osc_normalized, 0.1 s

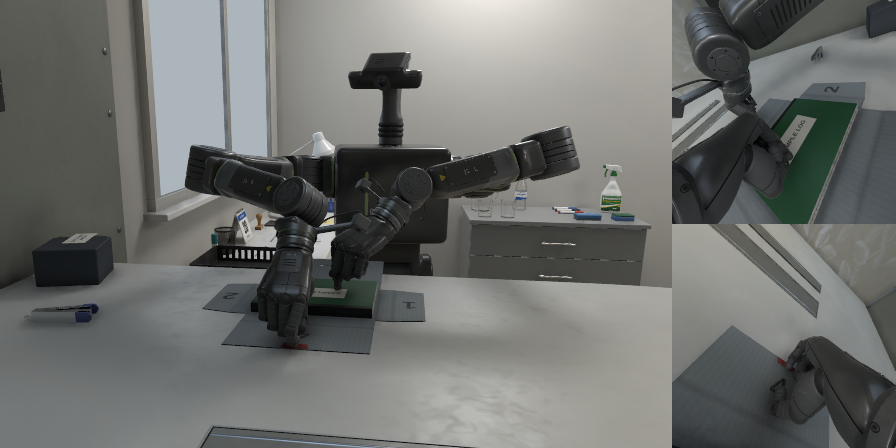R 618 -220 0, 1 -1 -100, 99 -17 1, 16, tips 17 25 107, 17 68 107, 6 44 74, -10 40 66, -22 39 59. L 444 -150 31, -4 -26 -96, -67 72 -17, 0, tips 21 -44 80, 18 -46 124, 6 -43 74, -10 -40 67, -22 -38 60. Camera 1375 -188 346, -98 3 -21, 3 100 0

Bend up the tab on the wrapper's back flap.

[0.005, -0.001, 0.055, -0.001, -0.015, 0.001, 0.64, 0.000, 0.000, 0.000, 0.000, 0.000, 0.000, 0.000, 0.000, 0.000, 0.000, 0.000, 0.000, 0.000, 0.000, 0.000, 0.001, 0.000, 0.005, 0.000, 0.000, 0.000, 1.00, 0.000, 0.000, 0.000, 0.000, 0.000, 0.000, 0.000, 0.000, 0.000, 0.000, 0.000, 0.000, 0.000, 0.000, 0.000]
